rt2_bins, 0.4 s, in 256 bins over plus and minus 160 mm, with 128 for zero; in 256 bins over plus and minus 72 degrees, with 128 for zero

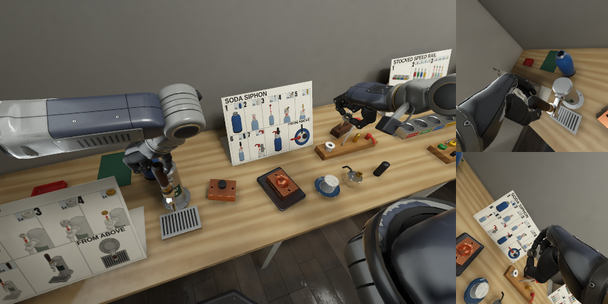R 421 -458 377, 27 -20 -94, 94 27 21, 9, tips 17 30 107, 18 62 108, 6 45 64, -10 42 58, -22 41 52. L 450 55 321, 0 0 -100, -57 -82 0, 33, tips 15 -22 124, 23 -71 125, 6 -70 125, -10 -42 56, -22 -42 51. Base. Head -17 49. Camera 108 -25 726, 63 -20 -75, -30 -95 0

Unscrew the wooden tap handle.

0 128 128 128 128 128 128 242 128 128 128 128 128 128 128 128 128 128 128 128 128 128 128 128 128 128 128 128 66 158 128 128 128 128 127 128 128 126 128 128 130 133 127 129 130 128 128 128 128 128
